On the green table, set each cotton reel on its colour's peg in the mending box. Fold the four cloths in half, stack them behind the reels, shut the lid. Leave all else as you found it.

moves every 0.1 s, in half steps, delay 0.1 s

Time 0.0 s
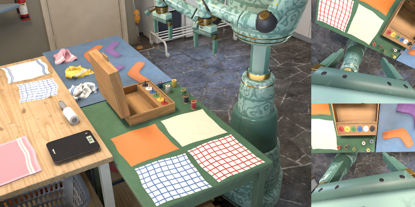C531 R499704752500600501436500577110e564676736 L547695677499600500437500578110e603647632

hold
B500500494
B500500480
B500500461
R500500502 B500500447
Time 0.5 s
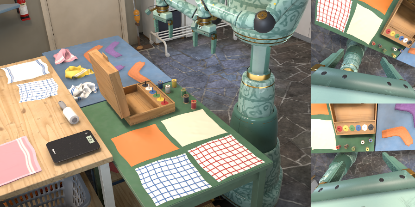C531 R500704757500600501439500580110e564676737 L545695680499600500440500580110e601647633

B500500442
B500500447
L502498500 B500500460
B500500478
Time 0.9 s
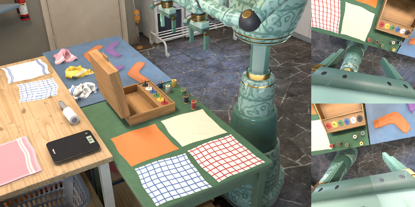C531 R508704777500600500454500589110e568676748 L540695695499600500454500589110e586647639

hold
hold
hold
hold
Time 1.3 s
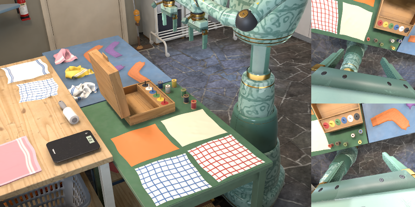C531 R509704778500600501455500589110e569676748 L540694695499600500455500589110e585647639

hold
hold
R502498502502500500500
R501498508506500498500
R503496516512502499500
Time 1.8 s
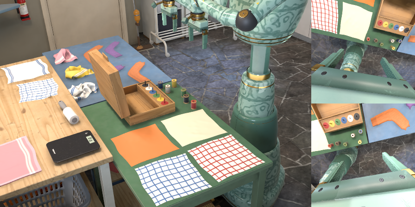C531 R509704779500600502455499589110e569676748 L540694695499600500455500589110e585647639

R502494524520502499500e506504506
R502490532526504500500e506504504
R502484538532504500500e508504506
R501478544538504502500e509506511
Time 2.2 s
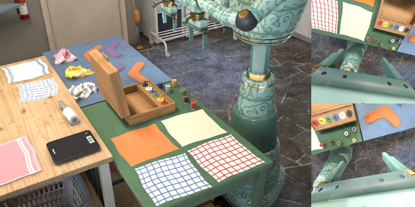C531 R509702784501599517456485589110e570677750 L540694695499600500455500589110e585647639

R497472548544504505500e513506513
R491462550550504509500e513508515
R485450549553502513500e515508517
R479438547557500520500e517510519
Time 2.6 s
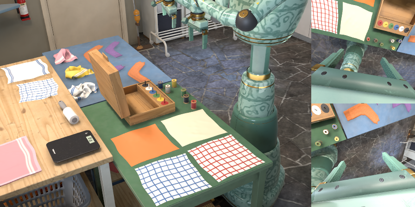C531 R508697793499590543459460582110e572678752 L540694695499600500455500589110e585647639

R472424538560496526500e521508521
R462412524564492534500e523510521
R456400505564486540500e525510524
R451392483561478548500e528510526
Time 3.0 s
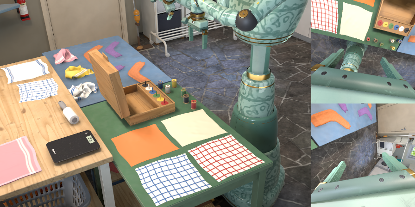C531 R501679801479557580471419551110e577680757 L540695695499600500455500589110e585647639

R447382455559468554500e530508528
R449382423556456558500e532510530
R454388397553448555500e536510532
R465412392558444540500e538508536
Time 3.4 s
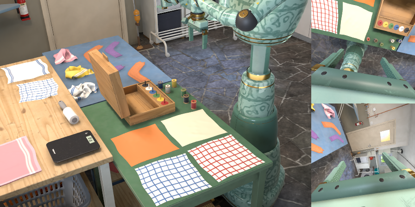C531 R490656789445508583500400509110e583682762 L540695695499600500455500589110e585647639

R469450416576452507500e541506543
R469498450598468476500e545504547
R466536468611480459500e545502547
R468570468615480451500e547500547
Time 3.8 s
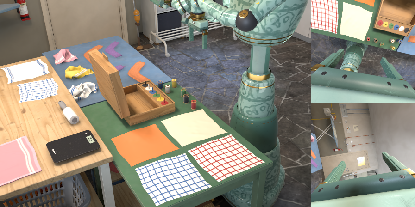C531 R483648773422469554505411455110e592682770 L540694695499600500455500589110e585647639

R472604462620478445500e549496547
R482634465618474443500e547494547
R494654470616470443500e541490551
R493626457617462453500e516490559
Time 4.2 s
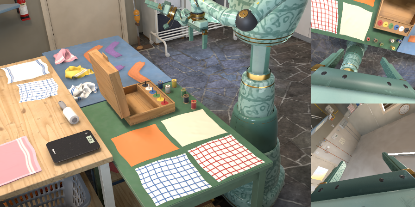C531 R478671765404474511496475403110e601681780 L540695695499600500455500589110e585647639

R481550421622450478500e473490570
R477484386624438504500
R492462373627430524500e425480573
R516470379628426538500e419472575
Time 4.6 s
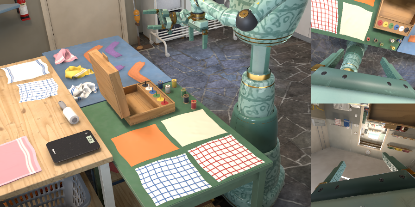C531 R476680746408497461531557424110e592679794 L540694695499600500455500589110e585647639

R539482398621422548500e421464575
R555496423617420553500e423458571
R563508448610418559500e426452567
R568518470604414561500e430446562
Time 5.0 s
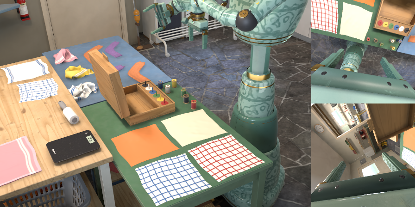C531 R485678727440523423520597513110e577671808 L540694695499600500455500589110e585647639

R570526494598412562500e434444556
R567528518590410560500e441440552
R562528540583410555500e445440547
R555524556577408551500e449438541
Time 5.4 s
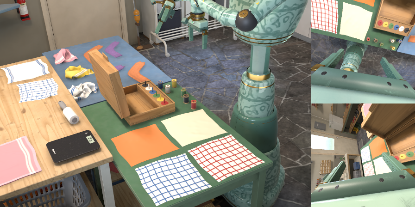C531 R499684727474559423455563563110e565660818 L540694695499600500455500589110e585647639

R548522565569412542500e456440535
R537514575564414538500e462440532
R529508580558418532500e466444528
R523502582553422525500e470446524
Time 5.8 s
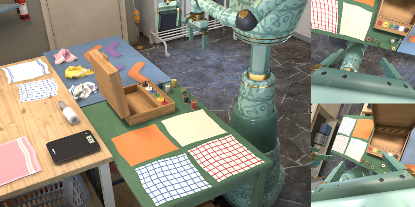C531 R508689742493586449408515537110e558648825 L540694695499600500455500589110e585647639

R519498579547428519500e477450523
R513492575543434515500e479454517
R510488569537442512500e483458515
R504486560534450508500e485462513
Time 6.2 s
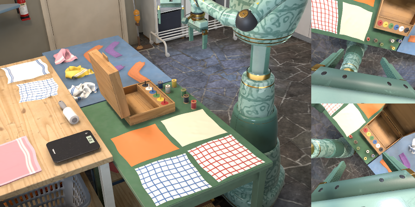C531 R512689757500597474400498495110e555640828 L540694695499600500455500589110e585647639

R503488550528458506500e487468509
R501488542522464503500e492474507
R502490532518474501500e496482506
R501492522512482501500
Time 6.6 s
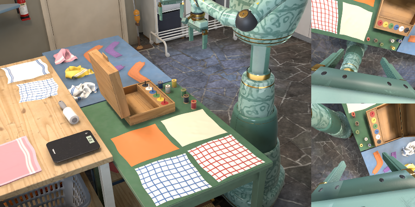C531 R512686769500600496408498460110e552633831 L540694695499600500455500589110e585647639

R501494512506490500500
hold
hold
hold
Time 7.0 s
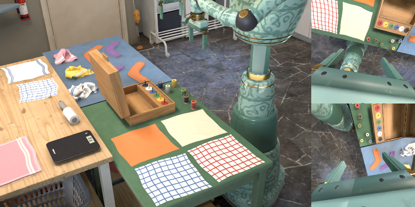C531 R512685771500600500411500455110e552632831 L540695695499600500455500589110e585647639

R500502500 L500502500
R500508500e494494504 L500508500e494498494
R500516500e490492505 L502516500e489498489
R500524500e490498505 L502524498e489506489
R500530498e492510503 L500530498e491514491
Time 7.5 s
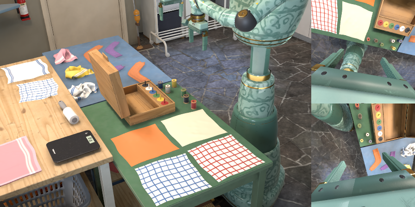C531 R512688771500600500411500455110e551631832 L540698695499600500455500589110e584647637

R502540500e494520502 L500540500e492524494
R502548500e494528502 L500548500e492530496
R500554500e496534500 L500554500e494534496
R500552500e496536500 L500552498e494534496
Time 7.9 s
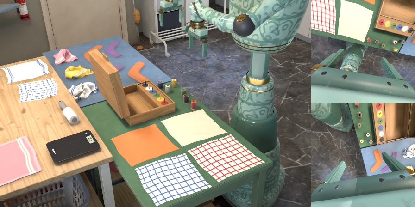C531 R512699771500600500411500455110e549637832 L540708695499600500455500589110e582653636

R500542500e496534500 L500544500e494532496
R502542498e496534500 L502542500e494534496
R502544500e496536500 L502544500e494536496
R500544500e496538500 L500544498e494536496
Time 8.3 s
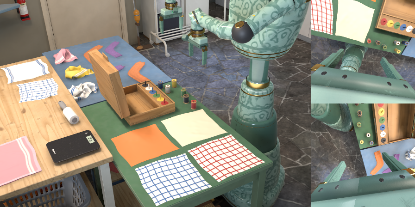C531 R512707771500600500411500455110e549642833 L540716695499600500455500589110e581658636

R500544500e498538500 L500544500e494536498
R502542500e498536500 L500542500e494536498
R502544500e496536500 L502542500e494536498
R500542500e496536500 L502542500e494536496
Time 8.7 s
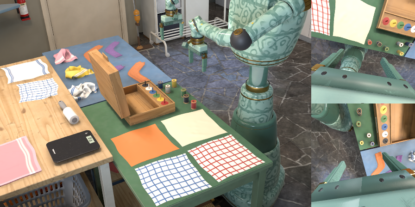C531 R512718771500600500411500455110e548652833 L540727695499600500455500589110e580668635

R500542500e496538500 L500544500e494538496
R502544500e496540500 L500546500e494538498
R502544500e496538500 L500542500e494536496
R500540500e496534500 L502538500e492536496
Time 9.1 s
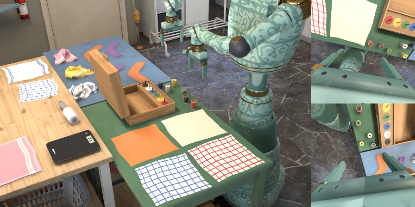C531 R512726771500600500411500455110e548658833 L540735695499600500455500589110e579674634

R500544500e494538500 L502544500e492538496
R500548500e496540500 L500548500e492540496
R500546500e496538500 L500546500e492540496
R502544500e494536500 L500544500e492538496
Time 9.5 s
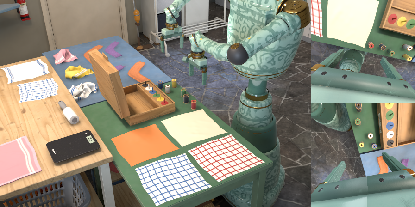C531 R512737771500600500411500455110e547668833 L540746695499600500455500589110e577684633

R502544500e494534500 L500544498e492536496
R500542500e494534500 L502544500e492536496
R500542500e494534500 L502542500e490536495
R500544498e494534500 L500544500e490536495
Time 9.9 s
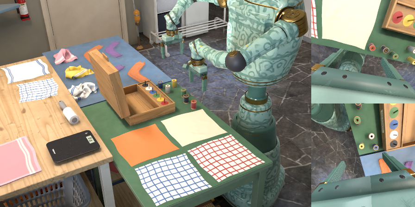C531 R512745771500600500411500455110e546673833 L540754695499600500455500589110e576690633

R502544498e494534500 L500544500e490536495
R502542500e494532500 L500542500e488534495
R502540502e494528500 L502540500e486532495
R500536500e494526500 L502536500e486528493
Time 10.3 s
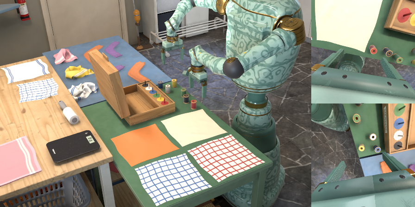C531 R512754771500600500411500455110e545680833 L540764695499600500455500589110e573697632

R500528500e494520500 L500528500e486522493
R500522500e494514500 L500520500e488512497
R502512500 L500512500e490500501
Le496494500
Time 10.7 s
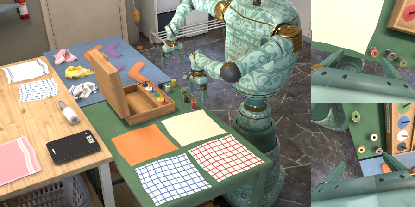C531 R512760771500600500411500455110e544685833 L539769695499600500455500589110e570702631

hold
hold
hold
R500504500500498500496 L502500494500504500500
R502510500500498500484 L503498488500508500495
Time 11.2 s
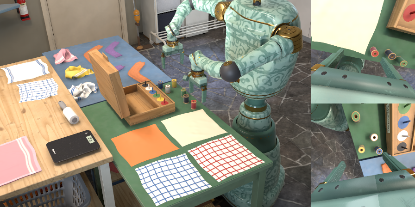C531 R512760771500600500411500455107e544685833 L540769695499600500455500590110e570701630

R504518502 L503494480500516500500
R504524504500500502484 L504492472500524500495
R504530504 L504490464500530500500
R504534504502500500485 L505490458500534500495
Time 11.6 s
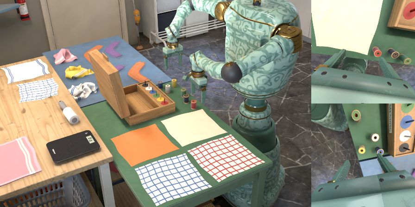C531 R513764772500600500411500455078e544686833 L540768690499600500468500595100e572701625

R504536504 L505488454500534500500
R504536502500500500489 L507488456500534500495
R504538502 L507488454500536500500
R504538502 L507490456500536500495
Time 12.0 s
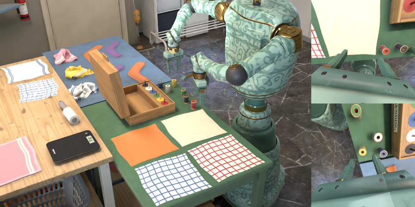C531 R513771772500600500411500455052e544690832 L541766682499600500489500599090e575700619

R502536502 L507490456500536498500
R502536502 L507490456500536498495
R502538502 L505488456500536500500
R502536500 L505488456498534500495
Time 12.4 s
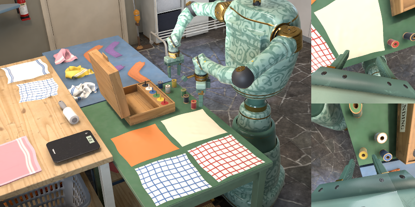C531 R514780773500600500411500455052e545697831 L543763672500600501520499598080e582699610

R500536500 L507488456498534500500
R500536500 L507490458500536500495
R500534500 L507490456500536500500
R502528500 L507488456500536500495e530504474
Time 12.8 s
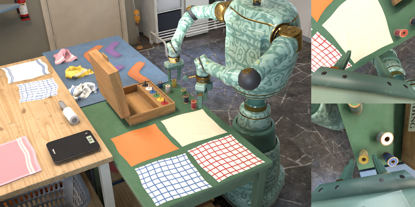C531 R514788773500600500411500455052e546703830 L544761663499600500544500590070e587698604

R502520500 L505488456500534500500
R500510500 L505490456500534500495
R500504500 L507490456500536500500
R500502500500500500472 L507488456500536500495
